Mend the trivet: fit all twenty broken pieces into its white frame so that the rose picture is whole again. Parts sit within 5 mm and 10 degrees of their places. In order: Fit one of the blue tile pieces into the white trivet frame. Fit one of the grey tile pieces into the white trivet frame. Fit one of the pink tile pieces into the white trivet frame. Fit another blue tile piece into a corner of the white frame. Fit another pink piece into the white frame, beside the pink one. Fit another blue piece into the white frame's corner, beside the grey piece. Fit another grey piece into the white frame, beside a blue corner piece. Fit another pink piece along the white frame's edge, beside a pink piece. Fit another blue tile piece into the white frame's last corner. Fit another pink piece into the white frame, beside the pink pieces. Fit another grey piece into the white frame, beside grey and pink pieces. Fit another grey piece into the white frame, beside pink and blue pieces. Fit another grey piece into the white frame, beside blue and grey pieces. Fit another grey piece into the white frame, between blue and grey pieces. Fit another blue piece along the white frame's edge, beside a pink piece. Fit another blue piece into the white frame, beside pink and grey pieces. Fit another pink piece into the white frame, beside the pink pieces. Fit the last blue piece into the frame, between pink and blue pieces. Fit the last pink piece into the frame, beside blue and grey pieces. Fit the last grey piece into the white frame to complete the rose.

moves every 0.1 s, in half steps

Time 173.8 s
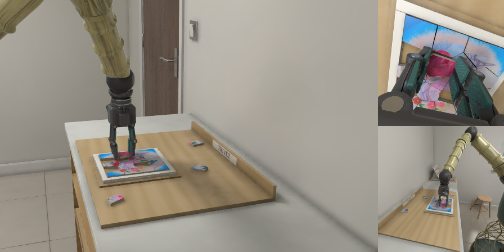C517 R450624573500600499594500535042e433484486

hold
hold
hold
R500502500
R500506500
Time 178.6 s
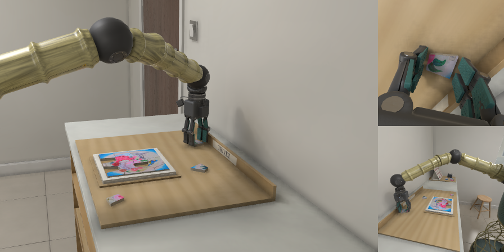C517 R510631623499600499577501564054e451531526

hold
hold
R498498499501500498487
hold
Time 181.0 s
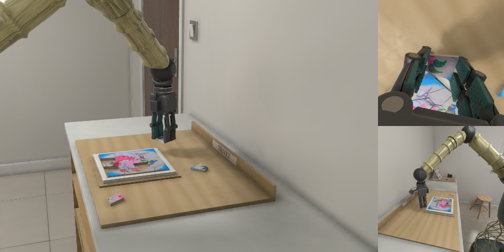C517 R480620599500600499571499430045e431489516

R431500452500596500500e428430523
R430498451499596502500e423434529
R430500451499596502500e423440534
R431500452499596502500e420446537
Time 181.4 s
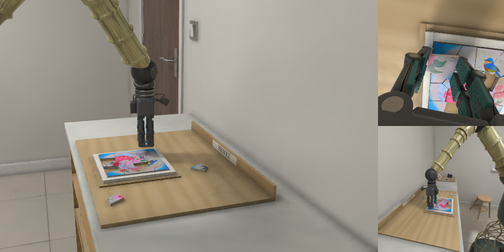C517 R465620588500600499507499400045e415475522

R431502452499596502500e419454539
R431504449498594499500e419460539
R431508449498594499500e422466541
R432512450500594500500
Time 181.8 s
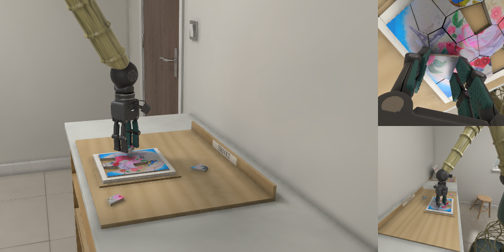C517 R450621577500600499440499420045e398466530

R439514455499586502500
R446512462499574502500
R464510475500550500500
R480506486500528500500
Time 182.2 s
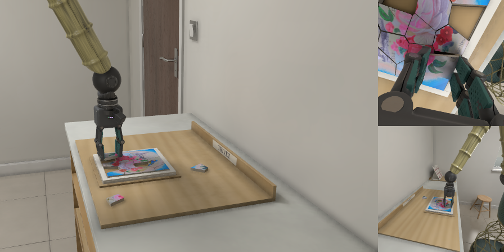C517 R439624569500600499408500462045e386463537

hold
R498502499
R500500500
R500500500500500500500
hold
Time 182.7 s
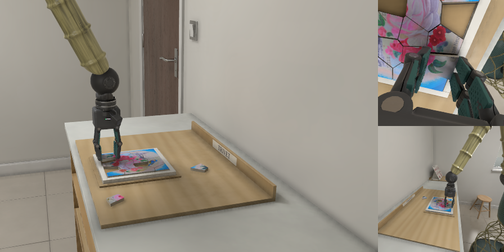C517 R439624568500600499406499467045e386463537

R500502500
R500504500
R500508500
R499510502
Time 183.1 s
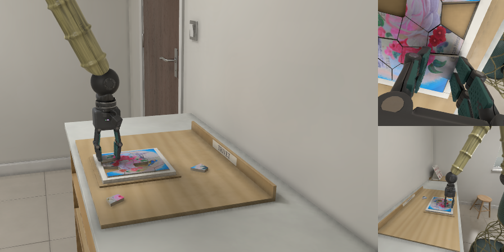C517 R439625568500600499406499467045e386463538

R499508502
R500504500
hold
R500500500
hold
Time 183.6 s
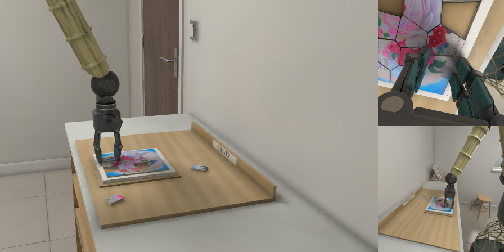C517 R439627568500600499406499467045e387464538

hold
R500500500500500500513
hold
hold
hold
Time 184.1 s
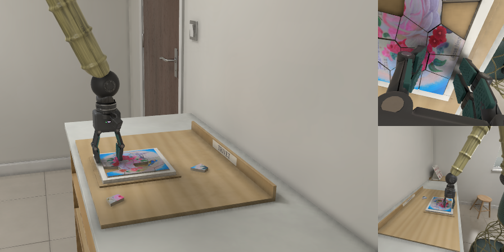C517 R439627568500600499406499467058e387464538

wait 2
R500492500
R498484499
R500476493
R503472482500498500493
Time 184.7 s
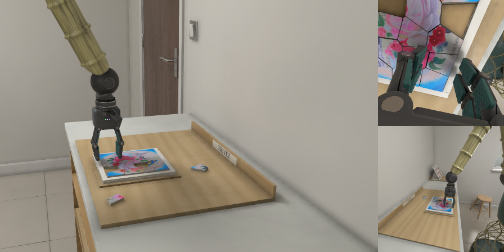C517 R439624568500600499406499467058e385462537

R511474456
R517480427500496500500
R523490401500494500500e527482424
R526496386500492500500
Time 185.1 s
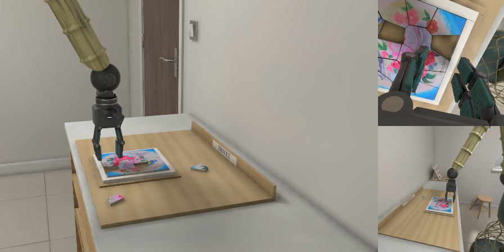C517 R442619554500600499407500464051e387458525

R528502380500492500500
R528506380500492500500
R528510380498492499500
R528514383498492499500
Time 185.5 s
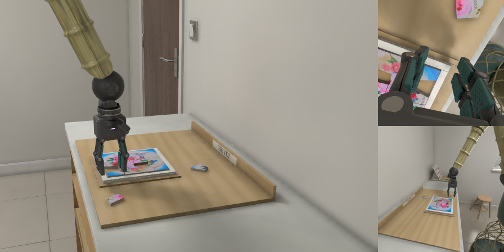C517 R449621528500600500409500458051e395457506

R525516391497494500500
R522516406497494500500e528508439
R515512437
R507508466498498499500
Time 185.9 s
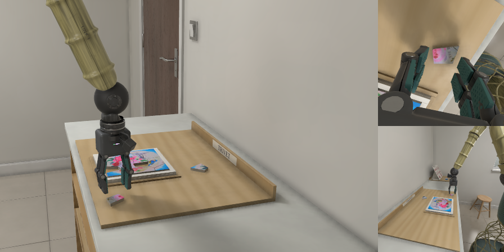C517 R453624508499600500411499454051e402458492

hold
R501500498
hold
hold
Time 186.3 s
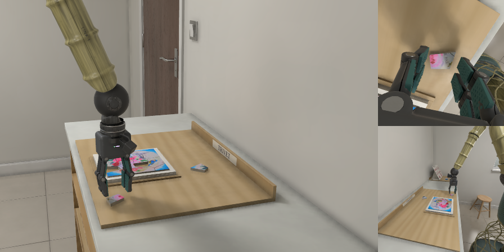C517 R454624507500600499411500454051e402459492

R499506502
R499514502
R500524500500498500500
R502526501
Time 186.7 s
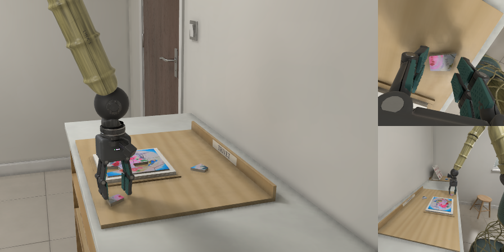C517 R454627507500600499411500454051e405460493

R499522502
R499514502
R500506500
R500502500
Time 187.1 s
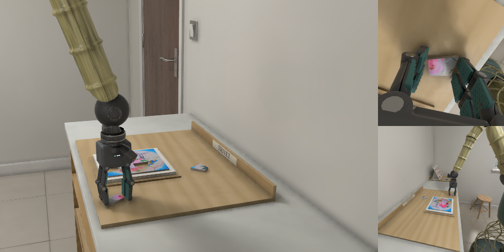C517 R454631507500600499411500454051e407462494

hold
R499500502500500500488
hold
hold
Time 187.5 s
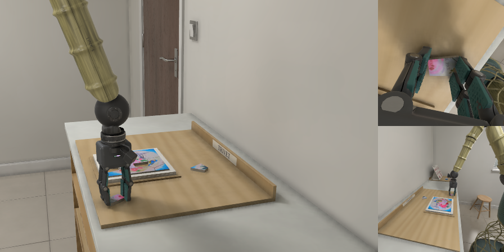C517 R454631507500600499411500454043e408462494

hold
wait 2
R500490500
R500478500
R499466504500494500500
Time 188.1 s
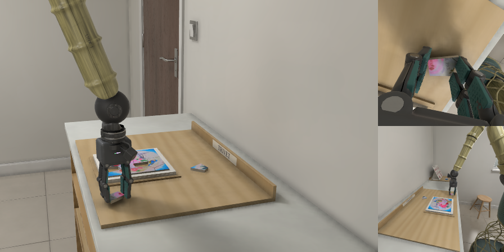C517 R454628507500600499412500453043e406461494

R502460511500486500500
R505464528500462500500
R511472544500436500500e494494477
R515486559499414502500e513506470
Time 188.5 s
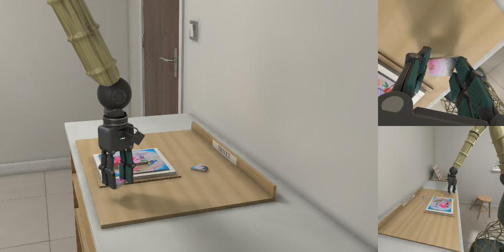C517 R455621514500600499433499425043e401458490

R518496569500400500500e530518467
R515500572500396500500e536524466
R517498573500396500500e542526464
R515498572502396501500e546532462
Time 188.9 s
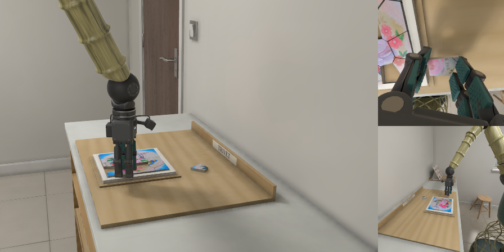C517 R459621529500600498505498400043e409462484

R517500573502396501500e550538464
R515502572502394501500e554544465
R515504572502394501500e558550470
R517508573503396500500e560556476
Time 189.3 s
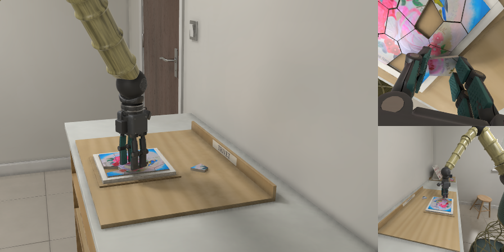C517 R462622545499600498574499433043e420472478

R517512570501398498500e561560482
R516512565501406498500e557558489
R511512557502418501500
R507508539502444501500
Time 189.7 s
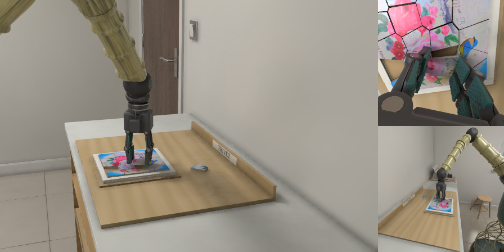C517 R465624558499600499600500492043e432484476

R505506521500470500500
R501502508501488498500
hold
hold
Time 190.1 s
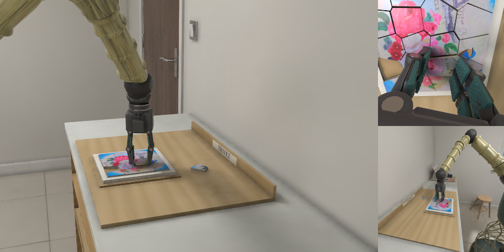C517 R465625560500600499600500501043e434486476

R498502499
R498504499
R500508500
R500508500
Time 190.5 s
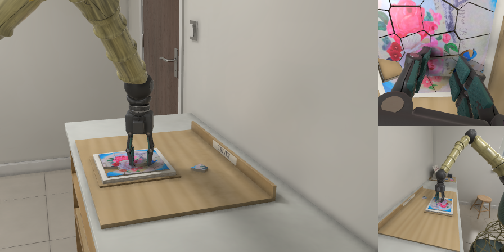C517 R465626560500600499600500501043e435486477

R499508502
hold
R500502500
hold
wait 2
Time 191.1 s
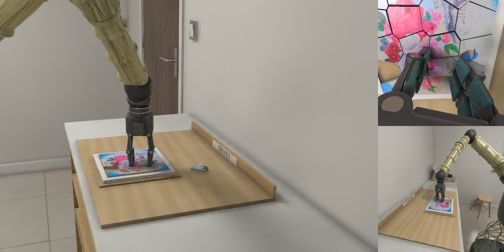C517 R465627560500600499600500501043e435487477

R497500500499498502513
hold
R500500500500500500500
hold
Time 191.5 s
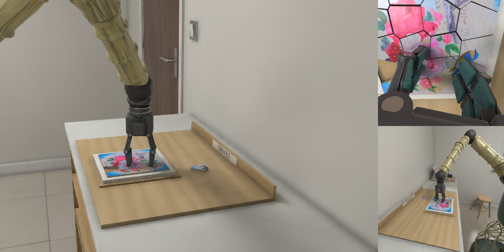C517 R465627560500600499600500501056e435487477

hold
hold
R500492500
R502484501
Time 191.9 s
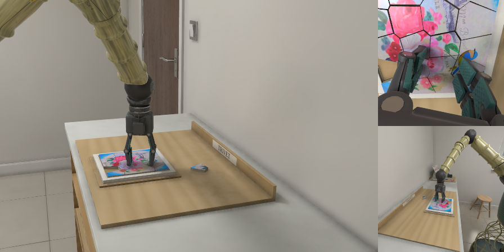C517 R465626560500600499600500501056e435487477

R507476500500504500500
R522474501500510500495
R558478501500526500500e504506498
R595486503500546500500e515520510
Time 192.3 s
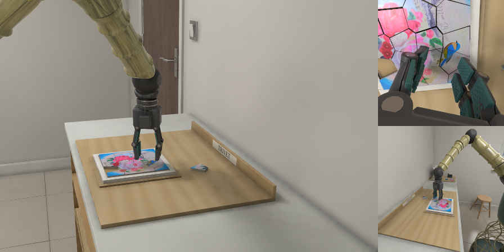C517 R474621560500600499599500487051e434486476

R630500503500560500500e526532528
R646512505500566500500e535542544
R641514504501566498500e535546547
R623514503500558497500e531544543
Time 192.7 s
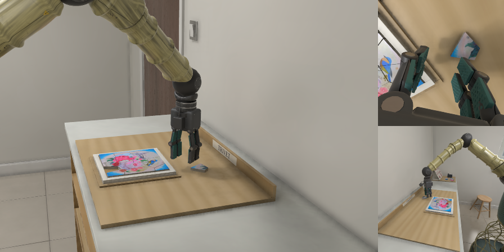C517 R503623561499600499582501443051e441495483

R582510501500538497500e521532532
R543508501500520497500
R514504500500508497500
hold
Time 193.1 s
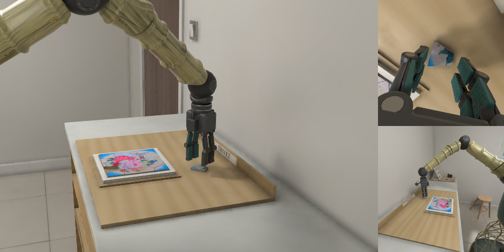C517 R512625562499600499574500432051e444500488

R500500500
R500500500500500500500
hold
R499506502
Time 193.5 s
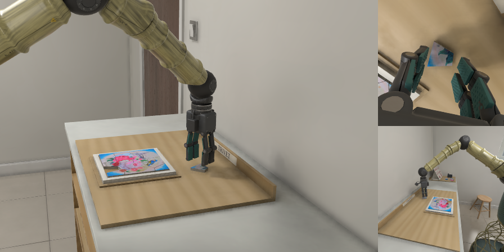C517 R512625562499600499574500432051e444500488

R499516502
R500524500
R502526501
R499522502
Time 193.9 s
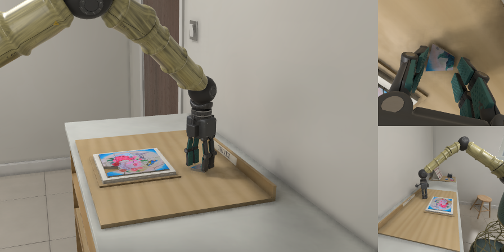C517 R512630562499600499574500432051e445502489

R499514502
R500506500
hold
R500500500500500500488
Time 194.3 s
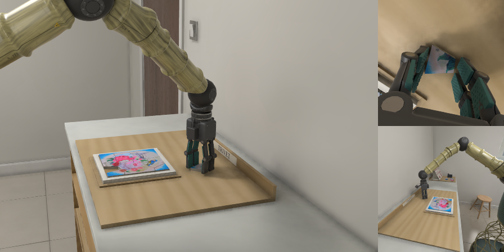C517 R512632562499600499574500432051e446503490

hold
hold
hold
hold
R499498502500500500496
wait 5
R500488500
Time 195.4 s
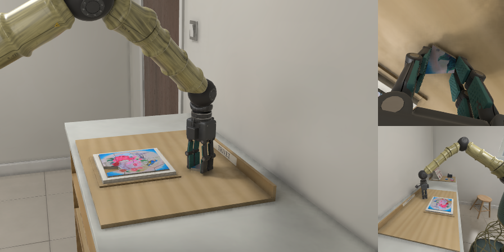C517 R512631562499600499574500432043e446503490

R498476499
R491462499500496500500
R480458498500490500500
R450462492500478500500e478464465
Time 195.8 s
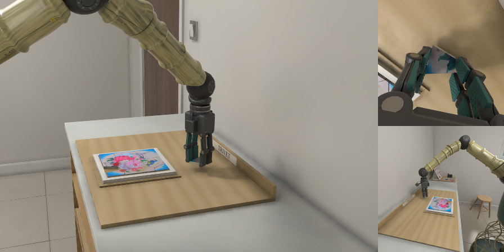C517 R510625561500600499576500435043e443498488

R419470487500464500500e473458452
R392482480500452500500e467456445
R376494479499444502500e467460445
R368502478499440502500e469468447
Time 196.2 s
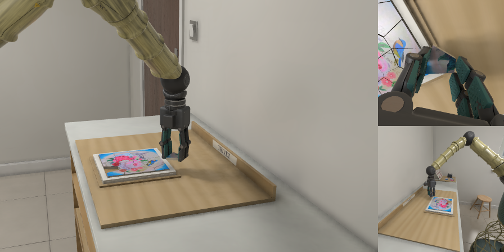C517 R489621557500600499593499463043e437489477

R368506478499440502500e471472450
R368510476500440503500e475478456
R370512477500440503500e478480462
R380514479499446502500e483486471
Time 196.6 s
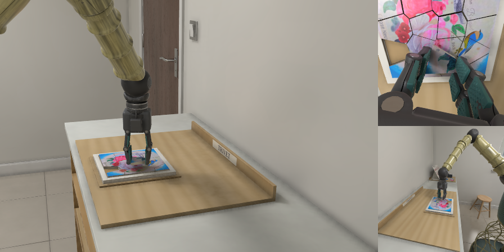C517 R461622552500600500600500507043e431483468

R397514484499454502500e488490479
R430510488499468502500e495496487
R463506494499482502500e499500492
R487504498e502502497
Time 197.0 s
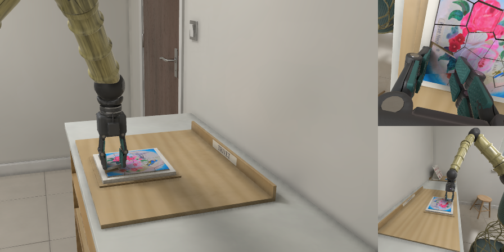C517 R445624549500600499595500532043e429481465

Re501502498
hold
hold
R500502500
R499506502
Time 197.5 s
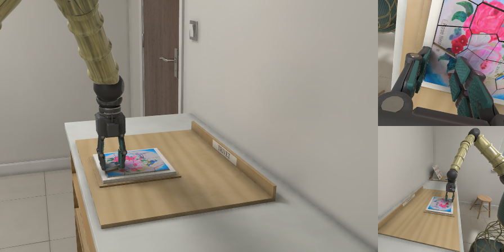C517 R445625549500600499595501532043e429482465

R499508502
R500508500
R500506500
R500504500
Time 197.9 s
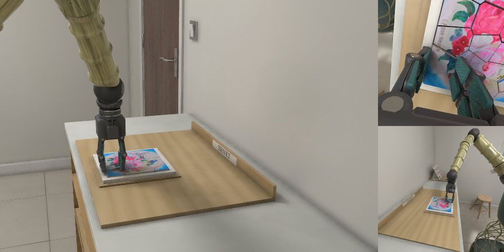C517 R445627549500600499595501532043e430482466

R500502500
hold
hold
R500500500500498500513
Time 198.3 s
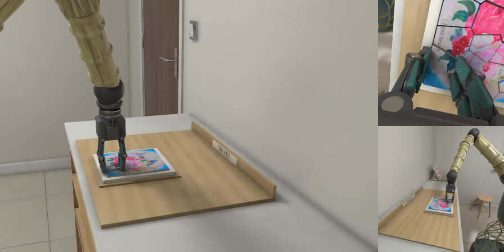C517 R445627549500600499595501532044e430482467

hold
hold
hold
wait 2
R497484500
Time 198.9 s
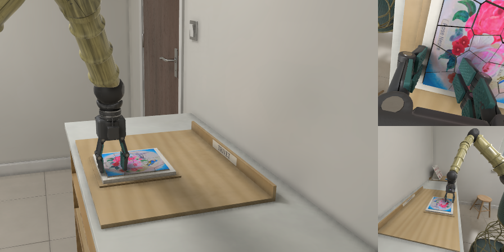C517 R445627549500600499595501533056e430483466

R497464500500500500540
R493436500500500500540
R487416498500500500540e462472454
R477400498500500500538e453468445
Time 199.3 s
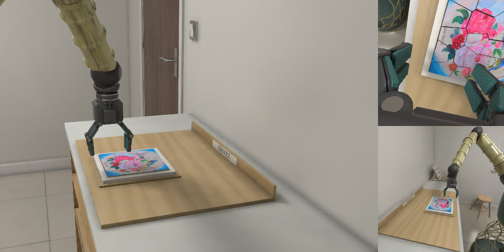C517 R443612548500600499595500532101e424478460

R468396497e446466445
R462398495e442466450
R459408496e446470455
R463430496
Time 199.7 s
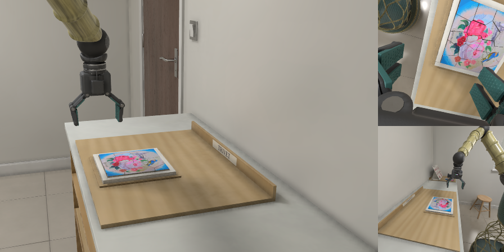C517 R435591547500600500595500533112e412471448

R472454498
R488478499
R497494500
hold
